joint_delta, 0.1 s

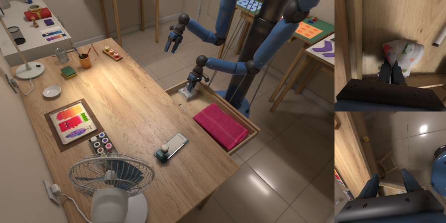R joints 27 -9 134 13 -100 -113, 418 -331 841, 46 1 -89, -89 -1 -46, 64. L joints -46 7 89 -11 -85 -44, 417 -68 674, 26 1 -96, 96 0 26, 11. Torso joints 586. Base. Camera 1207 647 1656, -41 -50 -76, -81 59 5

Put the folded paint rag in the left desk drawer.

L500501500501499500517 B500500500
